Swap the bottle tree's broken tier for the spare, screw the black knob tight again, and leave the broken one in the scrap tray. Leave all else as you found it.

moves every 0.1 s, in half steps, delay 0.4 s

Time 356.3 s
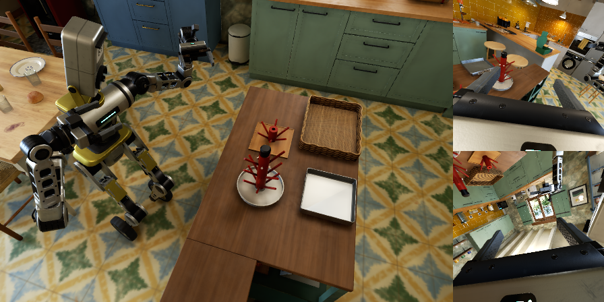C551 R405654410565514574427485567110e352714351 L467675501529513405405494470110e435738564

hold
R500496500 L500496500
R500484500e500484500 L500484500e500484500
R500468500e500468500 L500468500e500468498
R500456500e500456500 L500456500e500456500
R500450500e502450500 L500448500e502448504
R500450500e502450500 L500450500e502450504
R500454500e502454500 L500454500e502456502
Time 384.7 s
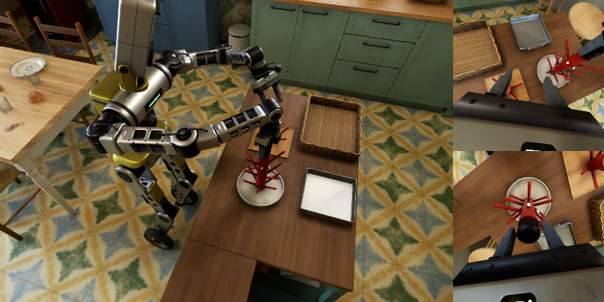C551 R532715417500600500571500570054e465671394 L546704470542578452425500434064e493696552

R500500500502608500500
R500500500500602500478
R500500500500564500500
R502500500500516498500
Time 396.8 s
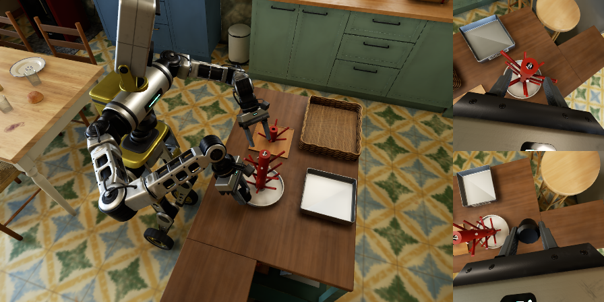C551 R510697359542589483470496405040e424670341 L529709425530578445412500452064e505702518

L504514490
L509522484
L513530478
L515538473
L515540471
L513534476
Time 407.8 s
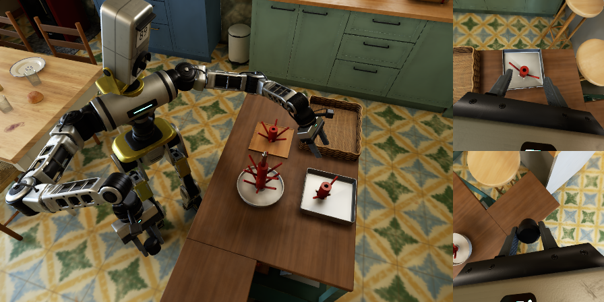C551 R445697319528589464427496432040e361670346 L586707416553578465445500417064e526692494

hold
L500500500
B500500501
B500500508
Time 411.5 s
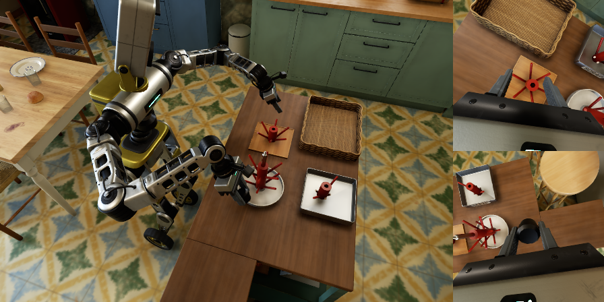C551 R510697359542589483469496405040e424670341 L554734496551586499498500400064e488701556

L506546492500500502500
L510530498
L508516500
L504506500
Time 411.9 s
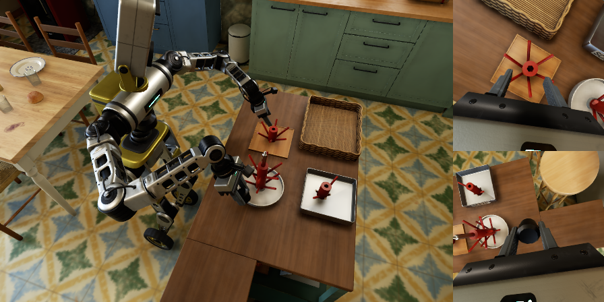C551 R510697359542589483469496405040e424670341 L547749490547588499499500400064e487707554

hold
hold
L502504500
L506510500
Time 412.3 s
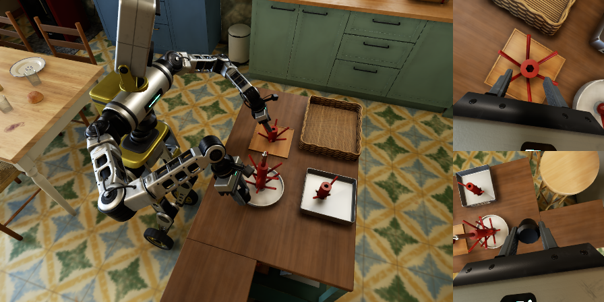C551 R510697359542589483469496405040e424670341 L548755490546589499499500400064e487709553

L510518500
L514524501
L518528499
L520532499
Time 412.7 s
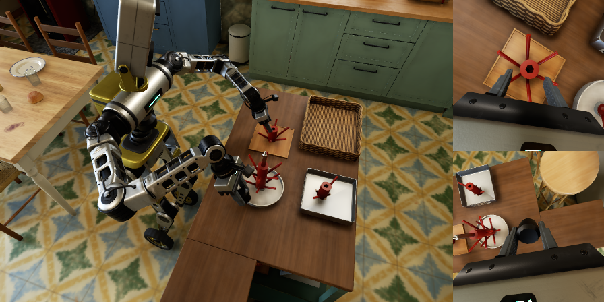C551 R510697359542589483469496405040e424670341 L549756490546589499499500400064e487709553

L518530501
L516526501
L512518500
L506512500
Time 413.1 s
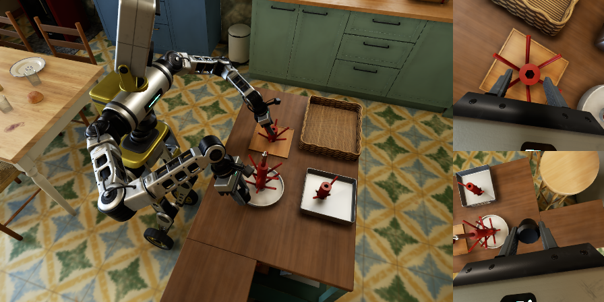C551 R510697359542589483469496405040e424670341 L553763490546589499499500400064e488712550

L502506500500498500500
hold
hold
hold
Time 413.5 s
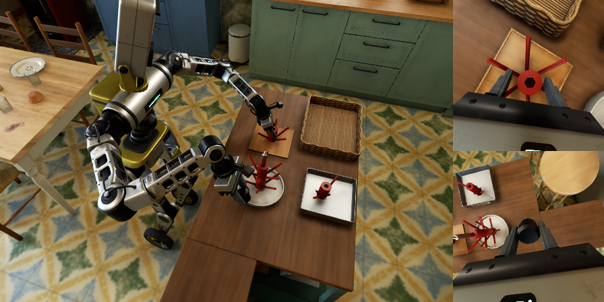C551 R510697359542589483469496405040e424670341 L555766490546589499499500400064e488713549

L500500500500500500467
hold
hold
hold
L500496500
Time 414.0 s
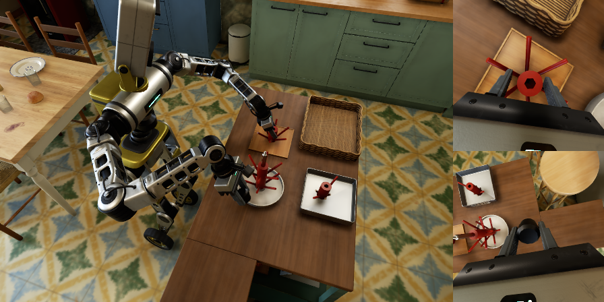C551 R510697359542589483469496405040e424670341 L555766490546589500500500400062e488713549

L500488500
L500472498
L500454496500502500500
L498434490500506500500
L493420478500510500500
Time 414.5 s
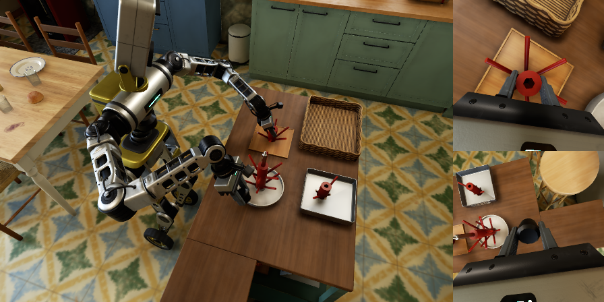C551 R510697359542589483469496405040e424670341 L555766490546589500500500400043e488713549

L489416462500516500500
L486416445500522500500
L483418433500526500500
L481422427500528500500
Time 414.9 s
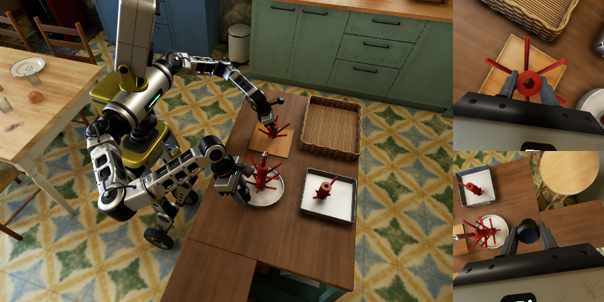C551 R510697359542589483469496405040e424670341 L555755488546589498496500400043e490709549

L479422427500530500500
L479422427500530500500
L479422427500530500500
L479424425500530500500
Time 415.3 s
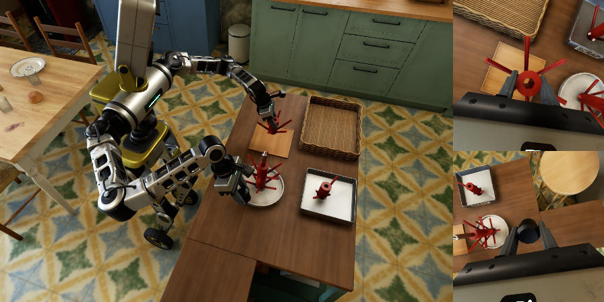C551 R510697359542589483469496405040e424670341 L551734474545589489477500403043e496705542

L479422425500530500500
L479422427500530500500
L479424427498530500500
L479426427498530500500
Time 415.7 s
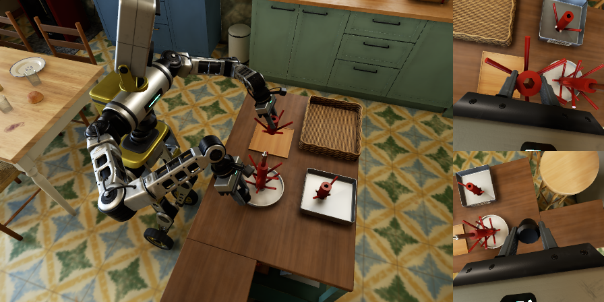C551 R510697359542589483469496405040e424670341 L547719460542589481457500410043e503700530

L477432425500532500500
L475444423500532498500
L475462421498532498500
L477480423498532500500
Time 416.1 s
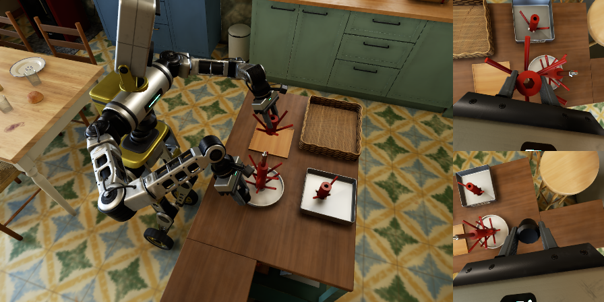C551 R510697359542589483469496405040e424670341 L541700441535589470435500424043e508691516

L479496433500528500500
L482506447500522500500
L489508464498516500500
L495508482498508500500
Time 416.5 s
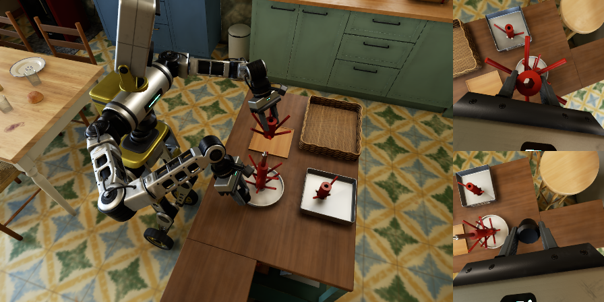C551 R510697359542589483469496405040e424670341 L537692426528589463420500439043e509684503

L498508494
hold
hold
hold
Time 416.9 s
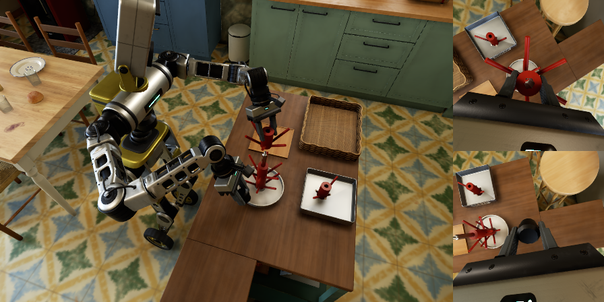C551 R510697359542589483469496405040e424670341 L533693416522589459412500452043e508684497

L500502500
L500508500
L500516500
L500520500502500500500
L500526500
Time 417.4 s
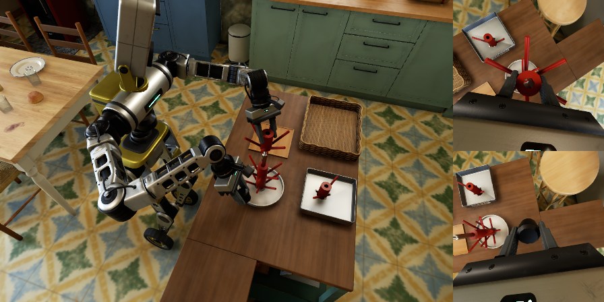C551 R510697359542589483469496405040e424670341 L533694415522588459412500452043e508684497

L498530500
L500532500
L500528500
L500524500
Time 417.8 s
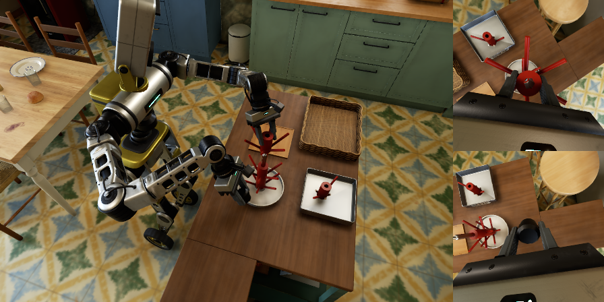C551 R510697359542589483469496405040e424670341 L533698415522589460412500452043e508687498

L500518500
L500514500
L498508500500500502500
L498502500
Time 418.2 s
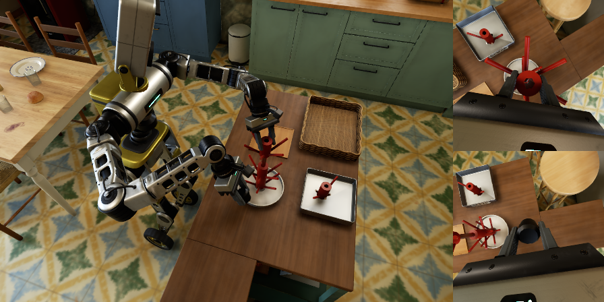C551 R510697359542589483469496405040e424670341 L533705415522589460412500452043e508690499

hold
hold
L498506500
L498516500
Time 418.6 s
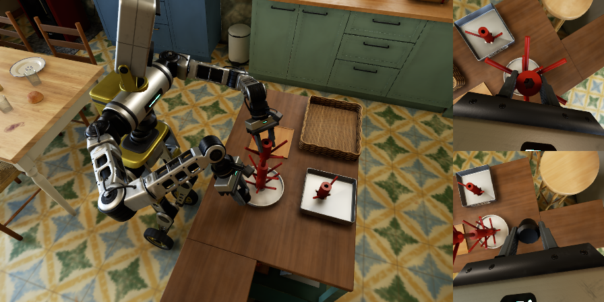C551 R510697359542589483469496405040e424670341 L533707415522589460412500452043e507692500

L498530500
L498542500
L498550500
L498552500
L498542500
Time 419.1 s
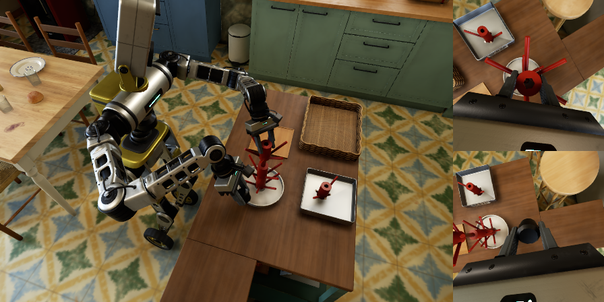C551 R510697359542589483469496405040e424670341 L533710415522589460412500452043e507694501

L498532500
L498520500
L498512500500502500521
hold
